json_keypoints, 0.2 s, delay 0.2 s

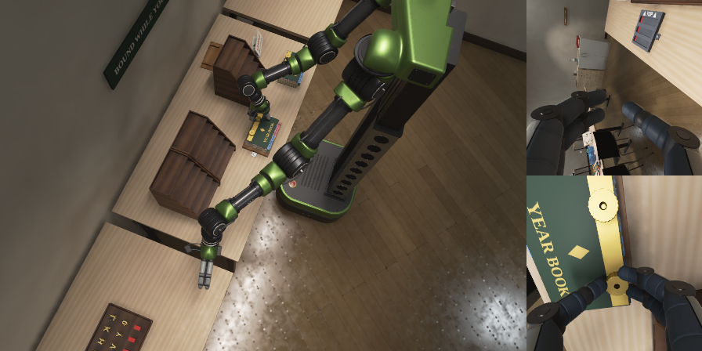R 421 136 84, 0 0 -100, 100 -10 0, 15, tips 0 -16 144, 12 13 145, -12 19 146. L 359 924 300, -19 91 -37, 13 -35 -93, 18, tips 0 18 146, 12 -17 147, -12 -17 147. Base. Camera 226 1012 1723, 5 -35 -94, -94 -33 7
{"right": {"points": [421.5, 136.0, 204.2, 403.9, 137.8, 84.2, 438.8, 134.3, 84.2], "thumb": [0.0, -16.1, 143.6], "index": [11.5, 12.8, 145.1], "middle": [-11.5, 19.2, 146.2]}, "left": {"points": [381.8, 815.3, 344.5, 361.4, 917.6, 282.3, 356.4, 930.9, 317.3], "thumb": [0.0, 17.8, 145.8], "index": [11.5, -17.0, 146.9], "middle": [-11.5, -17.2, 146.7]}, "base": [0.0, 0.0, 0.000]}

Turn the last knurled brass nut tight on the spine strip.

{"right": {"points": [421.8, 135.6, 204.1, 411.6, 136.9, 84.1, 431.4, 134.1, 84.1], "thumb": [0.0, -5.9, 139.5], "index": [11.5, 8.8, 143.1], "middle": [-11.5, 6.2, 141.2]}, "left": {"points": [381.9, 814.7, 344.8, 361.5, 917.0, 282.7, 356.5, 930.3, 317.5], "thumb": [0.0, 17.9, 146.0], "index": [11.5, -17.4, 146.5], "middle": [-11.5, -17.1, 146.7]}, "base": [-0.1, -0.1, 0.000]}
